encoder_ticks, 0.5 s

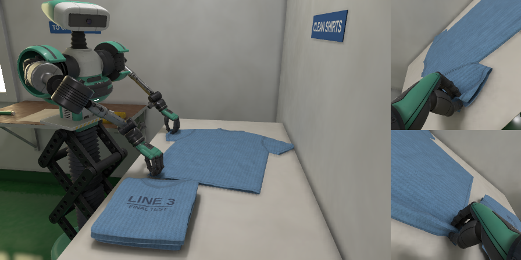R joints 89 27 -127 117 23 -67 113, 392 -38 16, 2 0 -100, 100 9 2, 11, tips 15 31 125, 21 57 126, 4 56 125, -12 54 122, -28 56 109. L joints 94 130 -136 128 35 -20 32, 224 437 16, 0 -1 -100, -100 -8 0, 6, tips 15 -34 125, 21 -55 126, 4 -56 125, -12 -55 122, -28 -56 109. Torso joints 311. Base. Camera 995 -1013 589, -37 87 -32, 92 39 0
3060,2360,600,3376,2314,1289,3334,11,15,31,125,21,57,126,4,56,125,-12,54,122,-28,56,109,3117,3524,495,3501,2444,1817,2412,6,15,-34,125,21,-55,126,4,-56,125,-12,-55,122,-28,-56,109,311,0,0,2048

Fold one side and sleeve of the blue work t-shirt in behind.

3058,2358,600,3368,2315,1294,3331,0,15,34,124,21,47,124,4,47,125,-12,47,121,-28,50,109,3127,3517,486,3493,2441,1815,2416,0,15,-41,124,21,-50,125,4,-51,125,-12,-47,122,-28,-50,109,311,0,0,2048
